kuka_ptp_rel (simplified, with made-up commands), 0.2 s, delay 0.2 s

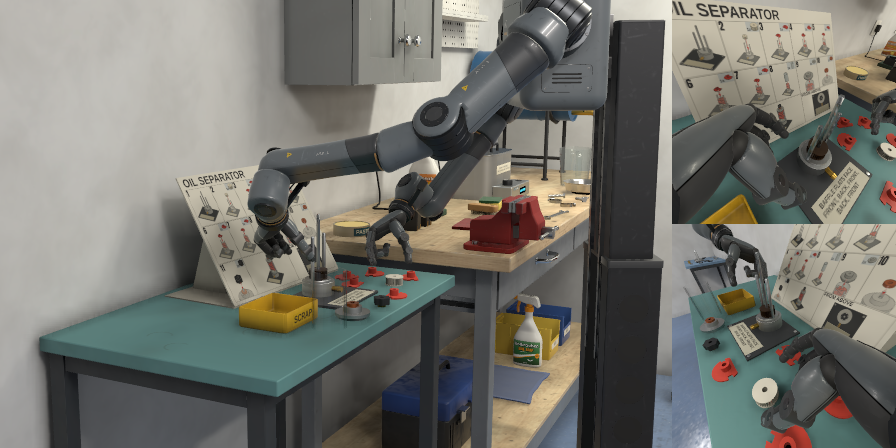R joints -4 58 -50 90 -42 16 127, 384 -174 52, -20 61 -77, 97 23 -7, 47, tips 17 3 124, 27 89 125, 6 43 74, -13 40 66. L joints 41 20 -34 52 88 -67 -25, 587 53 112, -52 -38 -77, -67 74 9, 47, tips 17 -3 123, 27 -90 125, 6 -44 75, -13 -40 67. Torso joints 889. Base. Camera 446 1897 502, 3 -98 -17, -100 -3 0

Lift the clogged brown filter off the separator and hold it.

R: PTP_REL {A1 0.10, A2 -0.01, A3 -0.09, A4 -0.04, A5 -0.02, A6 -0.03, A7 0.08}
R: GRIP(47.4)
L: PTP_REL {A1 0.24, A2 -2.24, A3 -0.32, A4 -2.72, A5 -0.40, A6 1.46, A7 -1.28}
L: GRIP(46.9)
